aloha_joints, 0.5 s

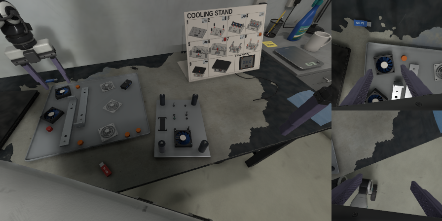R joints -26 132 28 116 -58 71 -140, 392 -295 168, 0 0 -100, 0 -100 0, 128. L joints 101 66 -109 56 -81 85 -148, 479 595 70, 0 -1 -100, 69 -72 1, 74. Torso joints 207. Base. Head 15 52. Camera 143 19 469, 60 16 -78, 25 -97 0
[1.763, 1.155, -1.905, 0.969, -1.406, 1.488, -2.581, 0.58, -0.460, 2.302, 0.488, 2.018, -1.006, 1.234, -2.447, 1.00, 0.207, 0.000, 0.000, 0.000, 0.253, 0.901]

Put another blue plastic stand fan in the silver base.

[1.736, 1.137, -1.906, 0.923, -1.404, 1.468, -2.605, 0.58, -0.460, 2.302, 0.488, 2.018, -1.005, 1.234, -2.447, 1.00, 0.207, 0.000, 0.000, 0.000, 0.252, 0.900]
